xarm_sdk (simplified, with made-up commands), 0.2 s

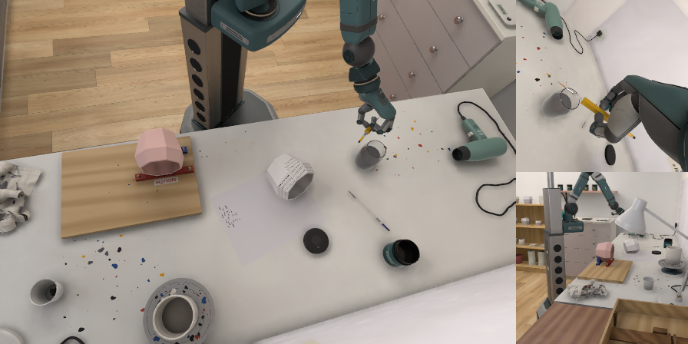R 565 -110 181, 17 -22 -96, 98 2 18, 3, tips 18 31 106, 19 55 108, 6 42 69. Base. Camera 515 -713 891, -15 37 -91, 78 61 12
arm.set_servo_cartesian([565.0, -110.0, 181.1, 169.6, 12.8, 88.7])
arm.set_gripper_position(27)
arm.move_thumb(18.1, 30.5, 106.2)
arm.move_index(18.9, 55.0, 107.6)
arm.move_middle(5.8, 42.2, 69.0)
base.move(0.0, 0.0, 0.0)

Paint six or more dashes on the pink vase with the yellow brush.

arm.set_servo_cartesian([595.2, -134.3, 186.4, 168.0, 17.5, 90.2])
arm.set_gripper_position(13)
arm.move_thumb(17.9, 32.0, 105.7)
arm.move_index(19.2, 52.9, 106.5)
arm.move_middle(5.7, 42.3, 69.3)
